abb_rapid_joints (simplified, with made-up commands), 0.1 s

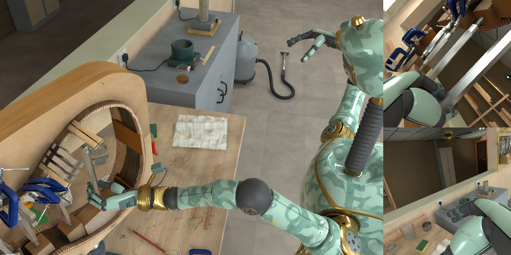R joints 37 108 -130 108 100 110 -81, 252 -326 1424, 73 38 -56, 49 -87 5, 81, tips 13 -10 103, 18 89 104, 3 90 105. L joints 130 8 10 79 25 47 63, 649 219 1273, 95 -32 6, -32 -95 5, 0, tips 14 -38 102, 18 -46 104, 4 -44 103. Torso joints 801. Camera 246 673 1921, 24 -73 -64, -95 -32 0
T_ROB_R: MoveAbsJ [36.6,108.0,-129.7,107.5,100.3,110.1,-80.5], v10, fine, tool0;
T_ROB_R: g_MoveTo 80.6;
T_ROB_R: Set_thumb [12.6,-10.3,103.3];
T_ROB_R: Set_index [17.8,89.0,104.3];
T_ROB_R: Set_middle [3.4,89.6,105.3];
T_ROB_L: MoveAbsJ [130.1,7.9,10.4,78.9,25.2,47.3,62.6], v10, fine, tool0;
T_ROB_L: g_MoveTo 0.0;
T_ROB_L: Set_thumb [13.8,-38.5,101.8];
T_ROB_L: Set_index [17.5,-46.1,104.2];
T_ROB_L: Set_middle [4.4,-43.9,102.6];
Set_torso [800.6];

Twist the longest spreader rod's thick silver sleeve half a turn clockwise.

T_ROB_R: MoveAbsJ [36.8,108.3,-129.4,107.6,100.7,110.2,-80.2], v20, fine, tool0;
T_ROB_L: MoveAbsJ [131.4,16.9,11.6,82.3,4.2,44.2,71.6], v400, fine, tool0;
T_ROB_L: g_MoveTo 0.2;
T_ROB_L: Set_thumb [17.2,-61.9,87.6];
T_ROB_L: Set_index [16.2,-25.8,93.7];
T_ROB_L: Set_middle [4.3,-39.1,99.8];
